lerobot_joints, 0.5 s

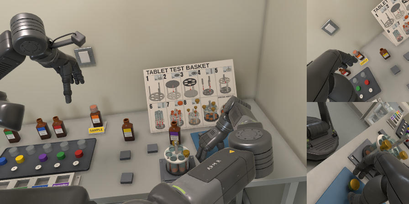R joints 84 52 -99 47 130 -92 -117, 480 -425 34, 0 0 -100, -31 95 0, 36, tips 15 21 124, 24 72 125, 6 72 125, -10 40 66, -22 39 60. L joints 112 11 -64 93 73 -113 74, 437 -12 407, 0 0 -100, -100 0 0, 96, tips 15 12 123, 21 -106 124, 4 -106 125, -13 -107 122, -28 -104 102. Torso joints 305. Base. Camera -198 -300 721, 85 8 -51, 2 -99 -11
{"right_j1.pos": 84.3, "right_j2.pos": 51.8, "right_j3.pos": -99.1, "right_j4.pos": 46.6, "right_j5.pos": 130.4, "right_j6.pos": -92.2, "right_j7.pos": -117.3, "right_grip.pos": 37, "right_thumb_x.pos": 14.6, "right_thumb_y.pos": 21.3, "right_thumb_z.pos": 124.4, "right_index_x.pos": 23.9, "right_index_y.pos": 72.1, "right_index_z.pos": 125.1, "right_middle_x.pos": 6.2, "right_middle_y.pos": 72.1, "right_middle_z.pos": 125.4, "right_ring_x.pos": -10.0, "right_ring_y.pos": 39.8, "right_ring_z.pos": 66.0, "right_little_x.pos": -21.5, "right_little_y.pos": 38.7, "right_little_z.pos": 59.7, "left_j1.pos": 112.1, "left_j2.pos": 11.5, "left_j3.pos": -63.6, "left_j4.pos": 92.5, "left_j5.pos": 73.3, "left_j6.pos": -112.6, "left_j7.pos": 74.1, "left_grip.pos": 100, "left_thumb_x.pos": 15.1, "left_thumb_y.pos": 12.0, "left_thumb_z.pos": 123.1, "left_index_x.pos": 21.1, "left_index_y.pos": -105.6, "left_index_z.pos": 124.2, "left_middle_x.pos": 4.0, "left_middle_y.pos": -106.2, "left_middle_z.pos": 125.3, "left_ring_x.pos": -12.5, "left_ring_y.pos": -106.9, "left_ring_z.pos": 121.5, "left_little_x.pos": -28.1, "left_little_y.pos": -104.4, "left_little_z.pos": 102.2, "t1.pos": 304.6, "forward.pos": 0.0, "left.pos": 0.0, "turn_left.pos": 0.0}

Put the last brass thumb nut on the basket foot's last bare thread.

{"right_j1.pos": 84.3, "right_j2.pos": 51.8, "right_j3.pos": -99.1, "right_j4.pos": 46.6, "right_j5.pos": 130.4, "right_j6.pos": -92.2, "right_j7.pos": -117.3, "right_grip.pos": 19, "right_thumb_x.pos": 14.8, "right_thumb_y.pos": 30.8, "right_thumb_z.pos": 124.4, "right_index_x.pos": 23.9, "right_index_y.pos": 64.0, "right_index_z.pos": 125.1, "right_middle_x.pos": 6.1, "right_middle_y.pos": 61.9, "right_middle_z.pos": 125.4, "right_ring_x.pos": -10.0, "right_ring_y.pos": 40.0, "right_ring_z.pos": 65.6, "right_little_x.pos": -21.0, "right_little_y.pos": 38.8, "right_little_z.pos": 59.5, "left_j1.pos": 112.1, "left_j2.pos": 11.5, "left_j3.pos": -63.6, "left_j4.pos": 92.5, "left_j5.pos": 73.3, "left_j6.pos": -112.6, "left_j7.pos": 74.1, "left_grip.pos": 100, "left_thumb_x.pos": 15.1, "left_thumb_y.pos": 12.0, "left_thumb_z.pos": 123.1, "left_index_x.pos": 21.1, "left_index_y.pos": -105.6, "left_index_z.pos": 124.2, "left_middle_x.pos": 4.0, "left_middle_y.pos": -106.2, "left_middle_z.pos": 125.3, "left_ring_x.pos": -12.5, "left_ring_y.pos": -106.9, "left_ring_z.pos": 121.5, "left_little_x.pos": -28.1, "left_little_y.pos": -104.4, "left_little_z.pos": 102.2, "t1.pos": 304.6, "forward.pos": 0.0, "left.pos": 0.2, "turn_left.pos": 0.0}
